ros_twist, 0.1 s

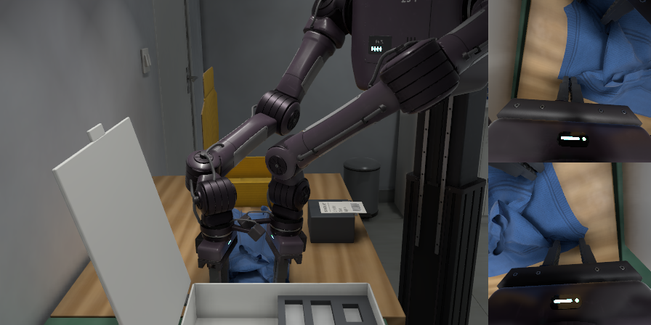R 533 -107 16, -4 -7 -100, 80 59 -8, 36. L 432 -34 16, 9 -7 -99, -40 -92 3, 4. Base. Camera 993 646 554, -55 -78 -29, -81 59 -3

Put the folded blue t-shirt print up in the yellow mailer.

right_twist: {linear: {x: 0.000, y: 0.000, z: 0.000}, angular: {x: 0.00, y: 0.00, z: 0.00}}
right_gripper: {position: 0.030}
left_twist: {linear: {x: 0.000, y: 0.000, z: 0.000}, angular: {x: 0.00, y: 0.00, z: 0.00}}
left_gripper: {position: 0.000}
cmd_vel: {linear: {x: 0.000, y: 0.000}, angular: {z: 0.00}}
